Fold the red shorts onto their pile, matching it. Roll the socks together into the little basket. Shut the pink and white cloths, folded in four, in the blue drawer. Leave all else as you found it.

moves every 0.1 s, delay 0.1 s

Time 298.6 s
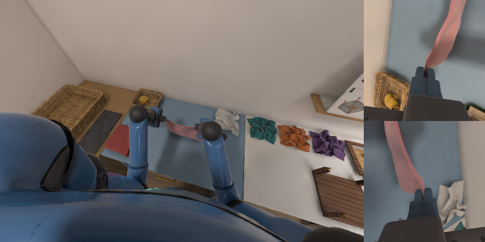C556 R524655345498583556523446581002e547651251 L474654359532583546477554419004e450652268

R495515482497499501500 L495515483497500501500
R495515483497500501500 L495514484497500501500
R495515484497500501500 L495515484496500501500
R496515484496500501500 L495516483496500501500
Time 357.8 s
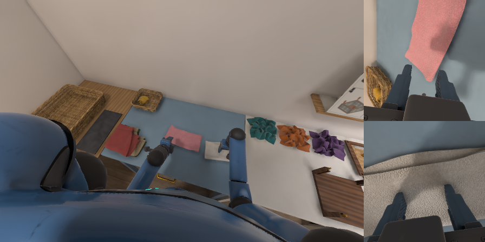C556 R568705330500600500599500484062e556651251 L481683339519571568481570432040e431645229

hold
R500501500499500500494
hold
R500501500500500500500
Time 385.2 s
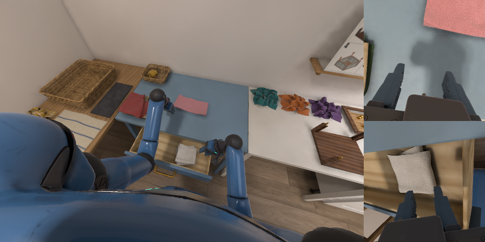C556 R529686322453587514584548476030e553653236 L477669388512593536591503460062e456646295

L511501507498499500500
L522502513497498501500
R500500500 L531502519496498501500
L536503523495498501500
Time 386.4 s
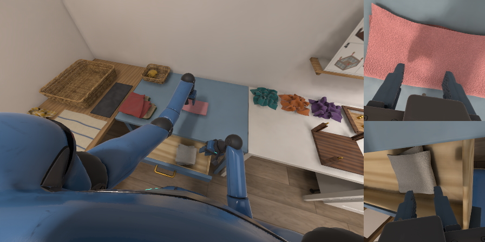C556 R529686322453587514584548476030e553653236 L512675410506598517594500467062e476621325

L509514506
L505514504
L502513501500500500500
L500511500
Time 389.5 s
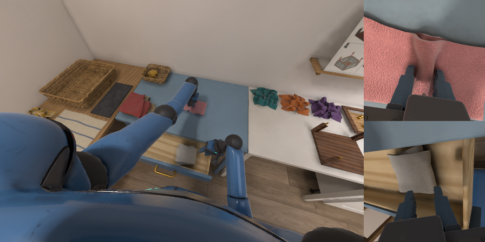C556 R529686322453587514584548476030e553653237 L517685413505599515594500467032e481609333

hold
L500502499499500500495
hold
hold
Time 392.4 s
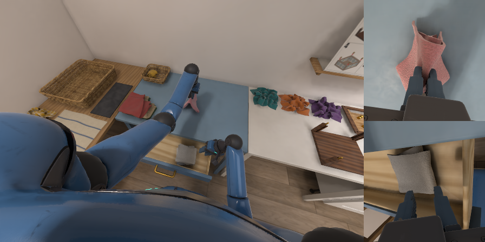C556 R529686322453587513584548476030e553653236 L515660410507598517594500467010e479616328

L492483481504499496500
L491489477504499495500
L490496474503499495500
L488500470503499494500
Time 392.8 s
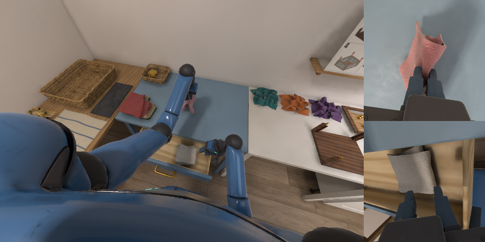C556 R529686322453587513584549476030e553653236 L512653401513596524595495468010e475626321

L486500466503499493500
L484500462503498492500
L483501460503498491500
L482501458502498491500
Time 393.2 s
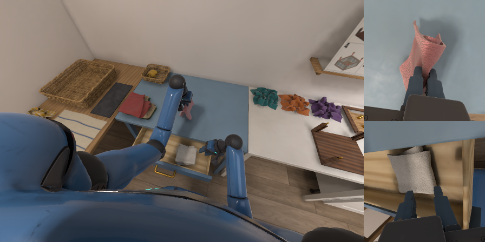C556 R529686322453587513584549476030e553653236 L505653385522593529594487470010e468639307

L482500457501498491500
L483501458500499491500
L483501459500499491500
L483502459499499491500
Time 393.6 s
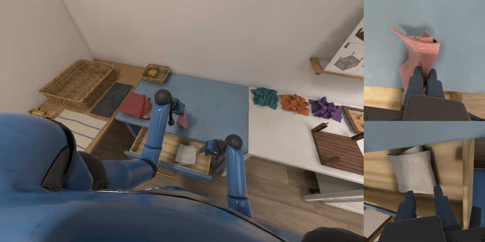C556 R529686322453587513584549476030e553653236 L497653367534589532593475472010e459648289

L482503459497499492500
L482504459496499492500
L482506458496500492500
L484508462496500493500
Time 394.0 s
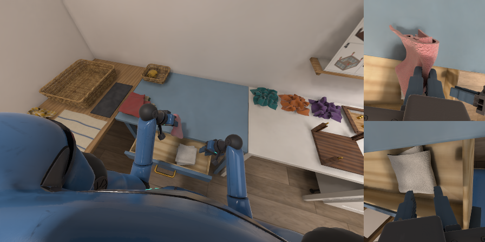C556 R529686322453587513584549476030e553653236 L489655349544585529589463474010e452652271

L487509469496500494500
L490514477494502495500
L493520483492503496500
L495526488491504498500
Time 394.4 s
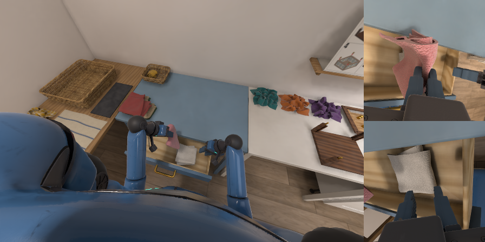C556 R529686322453587514584549476030e553653237 L484660336551583522585454476010e449652256

L497530491490505500500
L498532495491505501500
L499531499493504501500
L500529501495502501500
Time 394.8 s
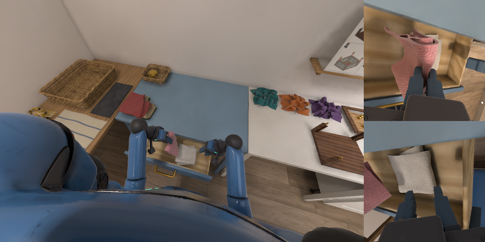C556 R529686322453587514584548476030e553653236 L482673333553585507583450476010e449652254

L500525501497502501500
L500516501
L500506500
L500501500
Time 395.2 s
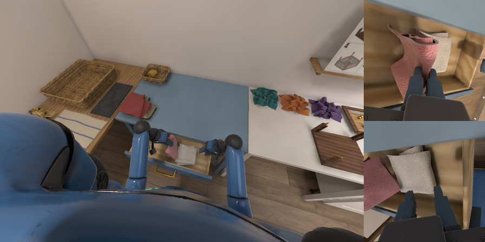C556 R529686322453587514584548476030e553653236 L482682333552586502583450476010e449652255

hold
hold
hold
hold
L501507500497500495500
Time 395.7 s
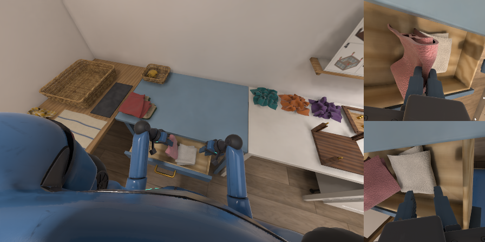C556 R529686322453587514584548476030e553653236 L482683333552586502583450476010e449652255

L501515500495501491500
L496515501497501493500
L490511502498501497500
L485509504
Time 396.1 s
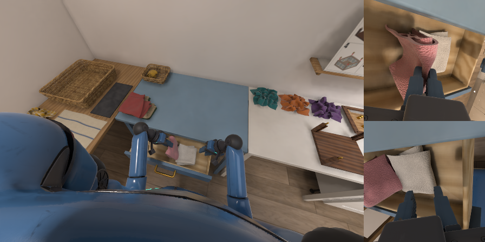C556 R529686322453587514584548476030e553653236 L482687333559581498579442478010e450652256

L482508505
L480509505499501501500
L480510505499501502500
L479511506500501503500
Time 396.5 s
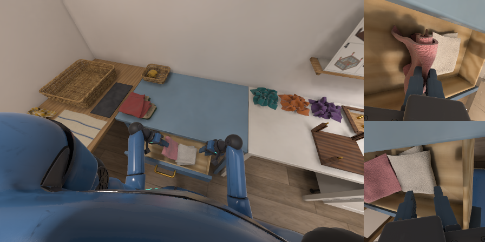C556 R529686322453587514584548476030e553653236 L474691336559581496578442478010e450653259

L479512506500500505500
L477512506501500506500
L476513506502500507500
L478513506502500507500
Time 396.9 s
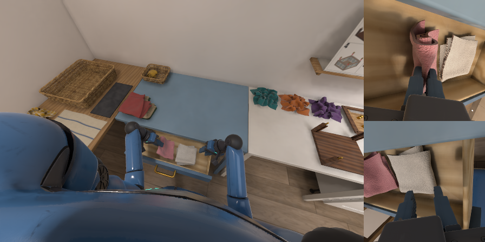C556 R529686322453587514584548476030e553653236 L465697338554584496581447477010e449653263

L482510505502500506500
L489505503501500504500
hold
L500500500500500501500
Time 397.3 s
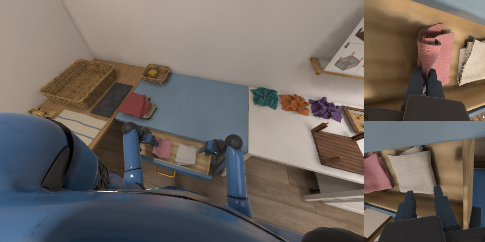C556 R529686322453587514584548476030e553653236 L457701340547588498585454476010e449653264

hold
L500500500500500501500
L495503501500500502500
L489508503501500504500
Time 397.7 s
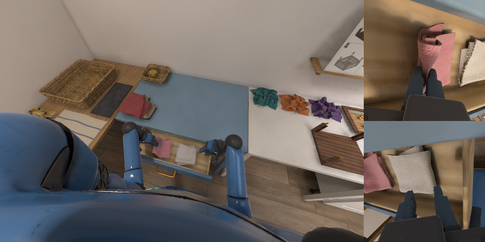C556 R529686322453587514584548476030e553653236 L457701340546589498586455476010e449653264

L485510504501500506500
L484511504501501507500
L487510504501501506500
L491509502500500504500
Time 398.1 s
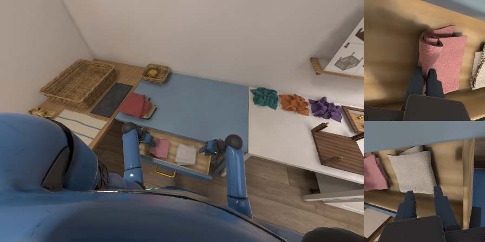C556 R529686322453587514584548476030e553653236 L452705342539592498589461475010e449653266

L494507501500500503500
L495505501501500502520
L497502501
hold
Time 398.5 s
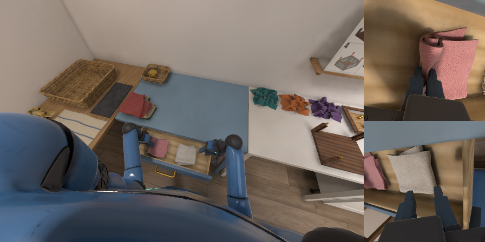C556 R529686322453587514584548476030e553653236 L448709343535593499590465474010e448653267

L500500500
hold
hold
hold
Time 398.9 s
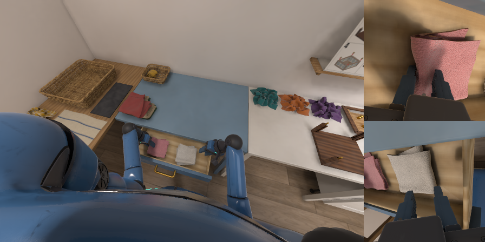C556 R529686322453587514584548476030e553653236 L448709343535594499590466474030e448653266

hold
L498495500
L496490500
L495486500
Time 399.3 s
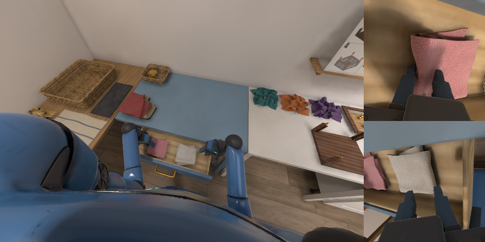C556 R529686322453587514584548476030e553653236 L447708343535594499590466474030e448653266

L494482501
L492479500
L491477499
L491474496503499498500
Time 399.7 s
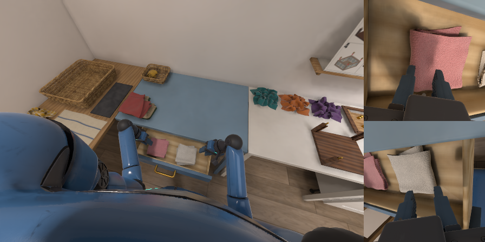C556 R529686322453587514584548476030e553653236 L444699343535594499590466474030e448652267

L491471493507497496500
L492473491508496495500
L494477491508496496500
L497487495505498497500
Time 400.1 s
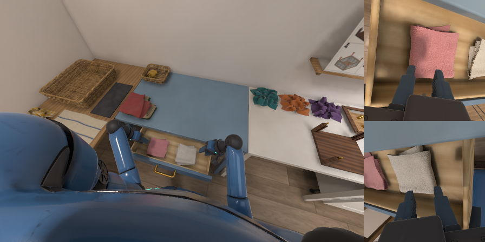C556 R529686322453587514584548476030e553653237 L441687340540591510590463475030e449653264

L499496498
L500500500500500500500
hold
R500499500 L500499500
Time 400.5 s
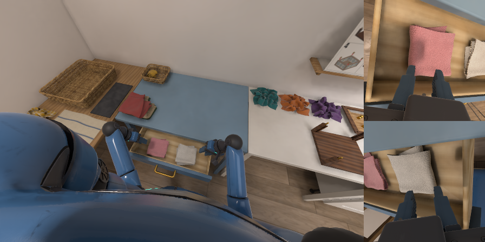C556 R529686322453587513584548476030e553653236 L440685339541590513589463475030e450653262

R500495499e500496501 L500495500e500496501
R500487500e500488501 L500488500e500488501
R500480500e500481501 L500480500e500481501
R500475500e500479501 L500475500e499479501
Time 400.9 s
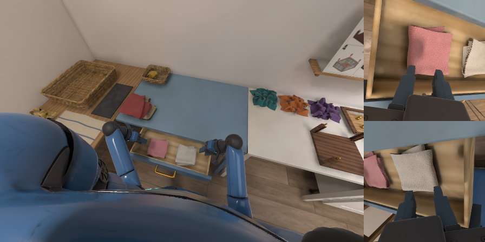C556 R529686322453587513584548476030e553654237 L440685339541590513589463475030e450654262

R500475500e500479501 L500475500e499479501
R500477500e500479501 L500477500e500479501
R500479500e500479501 L500479500e500479500
R500480500e500479500 L500480500e500479500
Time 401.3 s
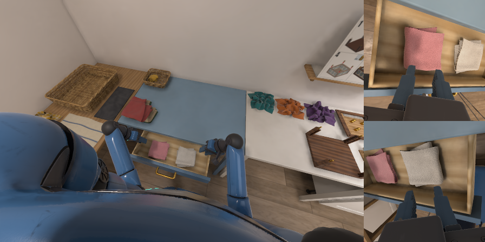C556 R529684322453587514584548476030e553654237 L440683339541590513589463475030e449654262

R500484500e500479499 L500484500e501479499
R500491499e500485499 L500492500e501485498
hold
R500500500
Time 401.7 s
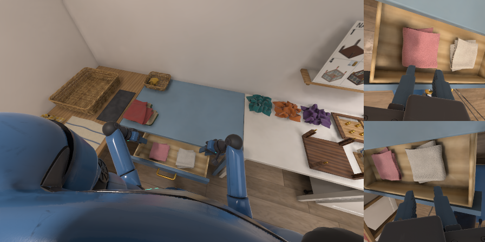C556 R529686322453587513584548476030e553653237 L440686340541590513589463475030e450653262

hold
hold
R501500497 L503501496501504502504
R502500495500499501505 L507503492502508503500
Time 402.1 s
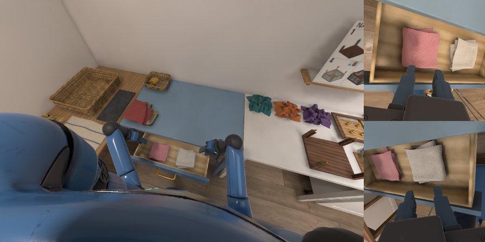C556 R529686322453587514584548476030e553653236 L440686339541590513589463474030e450653262

R502500493501499501500 L511504490503510505500
R503500492502500501500 L513505489503512506500
R504500491501499501500 L514505487503514506500
R504501490501499502505 L515506485503515507500
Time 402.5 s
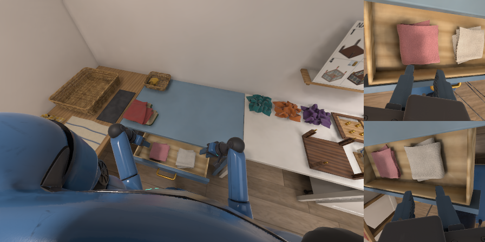C556 R530686319452587515584550478035e553653233 L445688335536593511586472458034e451653257

R504501489502499502500 L516507486504516507500
R504501488 L516507486504516507500
R505501488501499501500 L514507485504516507500
R505501488502499502505 L513507486504515507500
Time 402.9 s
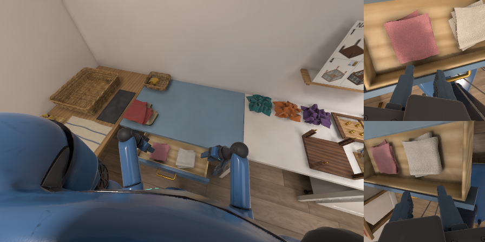C556 R532687314450585515583552480040e553653228 L452691328528596508576484437034e453652248

R505502487502499502500 L511506487505514507500
R505502487502499502500 L510506488505514506500
R505501487502499502500 L510506488505514506500
R505501487502499502505 L509506487505515506500
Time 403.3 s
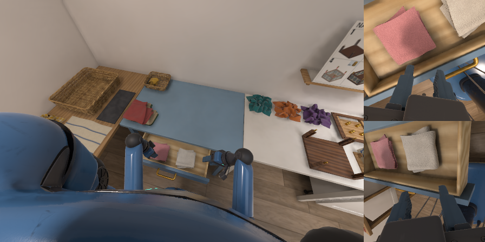C556 R535688308447583517581556483045e551652222 L457694323520598510561496421034e452650239

R505501487501499502500 L509507486505515506500
R504502487501499502500 L509507487506515506500
R504501489502499502500 L508507487506515506500
R504501489502499501505 L508507487506515506500
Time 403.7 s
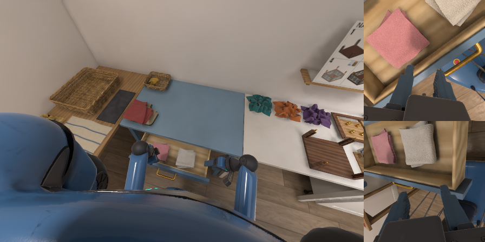C556 R536688303444581518580559486050e549651216 L461697317513598515540508409034e448647230

R504501490501499501500 L508506488506514505500
R504501490501499501505 L507506489505513505500
R503501491501499501500 L506506490505512504500
R503501492 L505505491505510504500
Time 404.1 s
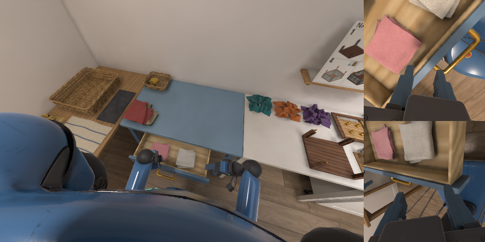C556 R538689298442579520579560488060e546650212 L464700312508597521519519404034e440643223

R502500494501500501500 L505503493503508503500
R502500496501500501500 L504502495502506502500
L502501497502504501500
R500500499
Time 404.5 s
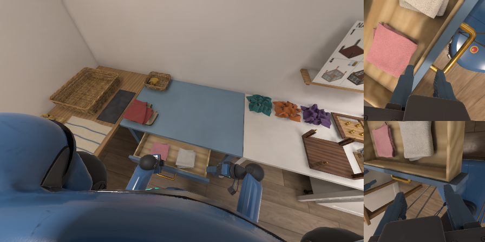C556 R539689296441578520578562489060e544649210 L466701309507597524507524403034e434641220

L500500500500500500500
hold
L500501499
L502503494501503501500
L504505488503507501500
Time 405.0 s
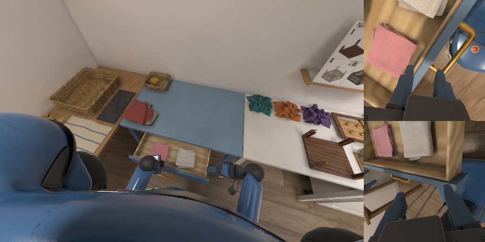C556 R539689296441578520578562489060e544649210 L466702308507597525506525403034e433640219

L506508483505509502500
L506510480505511502500
L506512480505511502500
L506514483505510502500
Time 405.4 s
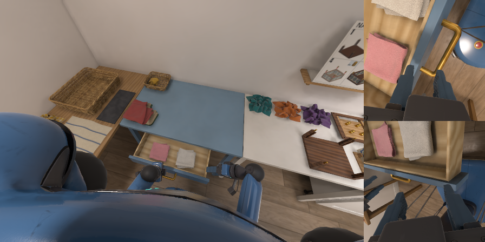C556 R539689296441578520578562489060e544649210 L468706301508595530491531405034e422636218

L507520486504509502500
L506526489503508502500
L505529492503507501500
L504531494502505501500
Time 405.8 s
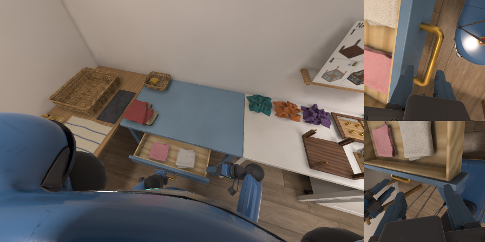C556 R539689296441578520578561489060e544649210 L471716295510593535477536410034e407634227

L503529500
L503525506
L502518507
L502512505
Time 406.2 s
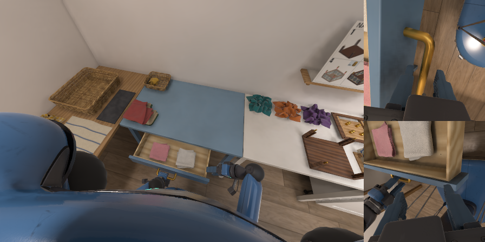C556 R539689296441578520578561489060e544649210 L472728296510593536475537411034e408637232

L501508503
R500500500 L500504502
hold
L500500500
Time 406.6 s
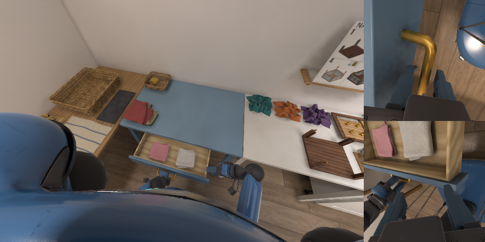C556 R539689296441578520578561489060e544649210 L473731297510593536474537411034e412639231

L500500500500500500496
hold
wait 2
L500500499500500500496
L500500500500500500496
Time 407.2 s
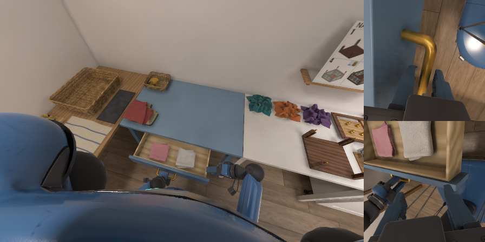C556 R539689296441578520578562489060e544649210 L472731297510593536474537411030e412639231

L500500500500500500496
L501499500500500500496
L500499500500500500496
L500500500500500500496
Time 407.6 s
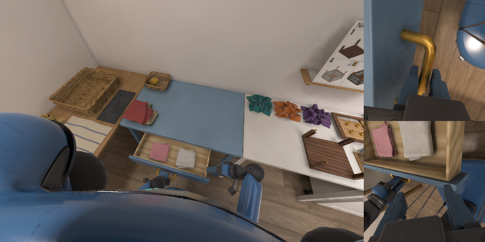C556 R539689296441578520578562489060e544649210 L473731297510593536474537411019e412639232

L500500500500500500496
L500500500500500500496
L500500500500500500496
L500500499500500500496
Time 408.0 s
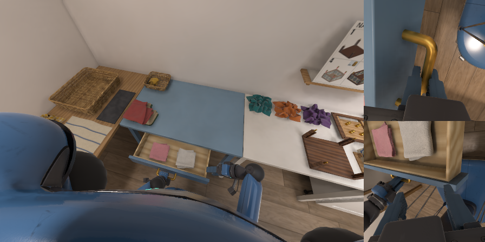C556 R539689296441578520578561489060e544649210 L473731297510593536474537411014e412639232

hold
hold
hold
hold
L501500502
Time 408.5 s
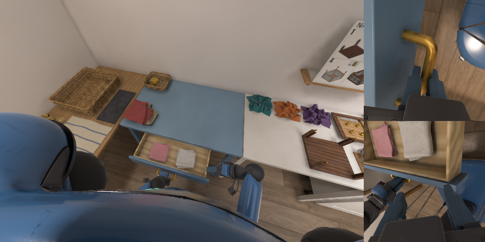C556 R539689296441578520578561489060e544649210 L473731297510593536474537411014e412639232

L501500505501500500500
L503500510503500499500
L504500513504500499500
L505500516505500498500
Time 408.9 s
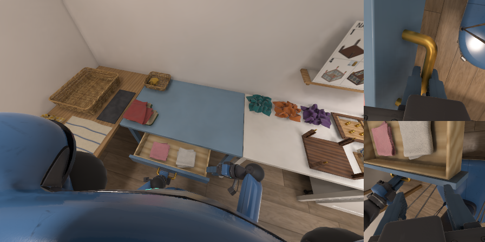C556 R539689296441578520578562489060e544649210 L473731299511592537475539411014e413639231

L506500519506500498500
L506500520506500499500
L506500521506500499500
L507500523506500498500
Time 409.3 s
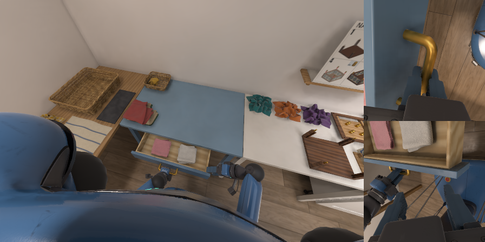C556 R539689296441578520578561489060e544649210 L476731307513589544475546415014e418641231

L507499524507500498500
L507499525507500498500
L508499526507500498500
L508499527506500498500
